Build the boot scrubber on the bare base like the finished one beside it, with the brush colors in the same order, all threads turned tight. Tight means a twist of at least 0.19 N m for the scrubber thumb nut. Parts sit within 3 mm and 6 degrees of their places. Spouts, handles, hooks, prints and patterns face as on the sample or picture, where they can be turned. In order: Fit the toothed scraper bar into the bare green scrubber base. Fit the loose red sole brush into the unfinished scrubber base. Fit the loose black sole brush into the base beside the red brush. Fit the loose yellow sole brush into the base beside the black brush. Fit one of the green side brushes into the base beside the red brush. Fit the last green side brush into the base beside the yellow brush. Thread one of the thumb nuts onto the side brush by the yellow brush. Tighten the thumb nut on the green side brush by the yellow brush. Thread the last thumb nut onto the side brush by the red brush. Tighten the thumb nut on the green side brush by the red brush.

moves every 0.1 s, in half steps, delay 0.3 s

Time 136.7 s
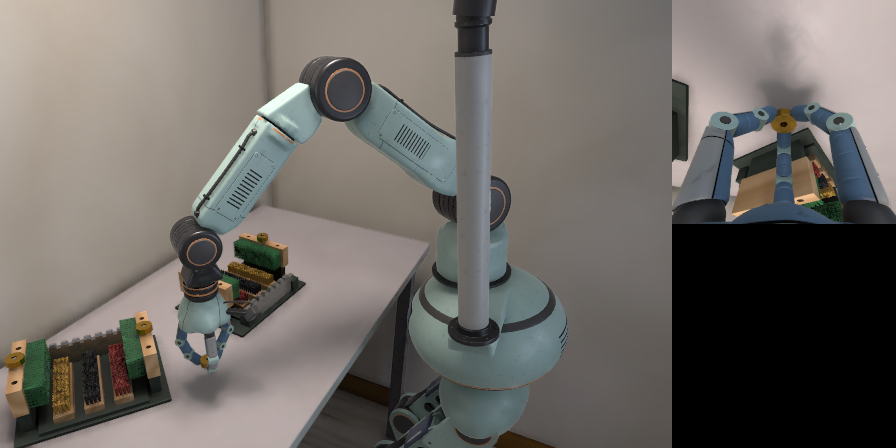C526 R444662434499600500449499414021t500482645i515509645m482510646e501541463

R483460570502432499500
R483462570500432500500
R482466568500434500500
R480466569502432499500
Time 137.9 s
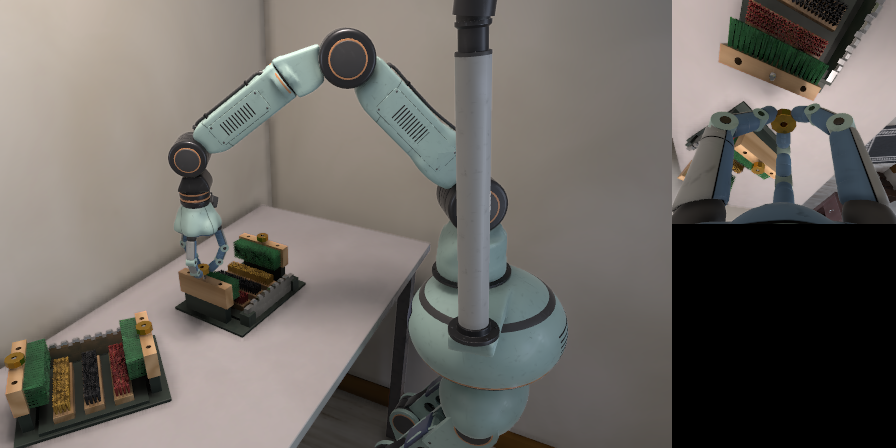C526 R431640482499600499587500451021t500483645i515510645m481510646e506532488

R497516511501488502500
hold
R500502500
hold
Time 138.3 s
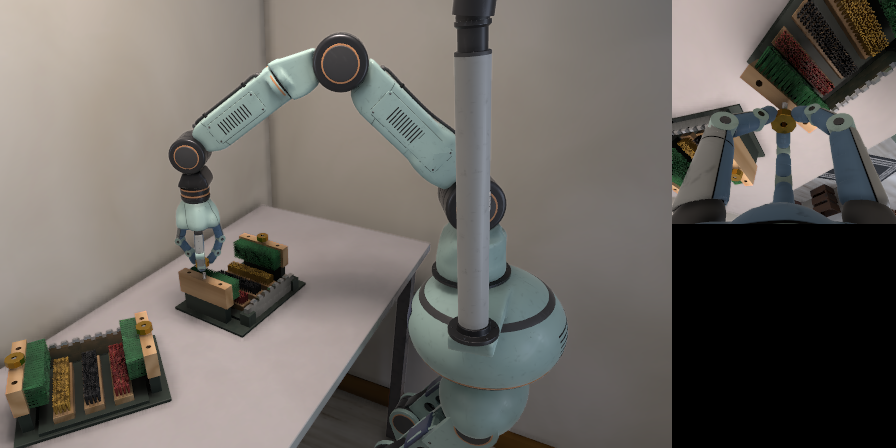C526 R429643489499600499596501473021t500483645i515510645m481510646e504534490

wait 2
R502502499501500497500
R501506497502498496500t499527483i465480471m539479467
R499510498
R499512498
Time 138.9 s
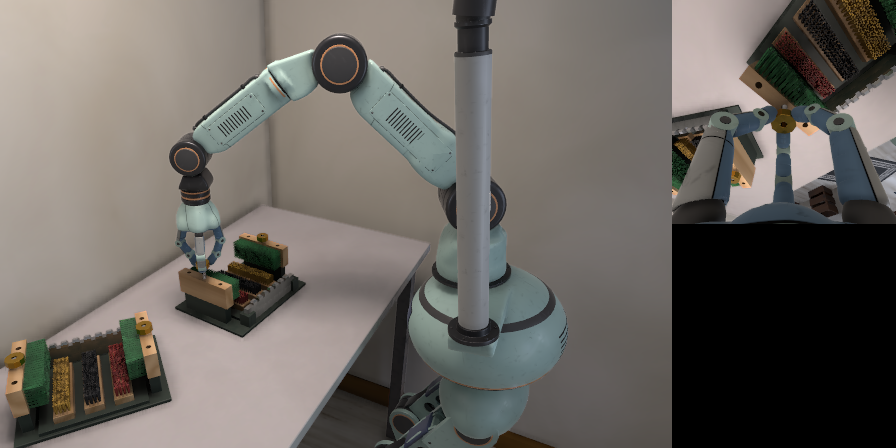C526 R429643489499600499596501473021t500483645i515510645m481510646e504534491

R500514500
R500516500
R499518498
R500516496500508500500
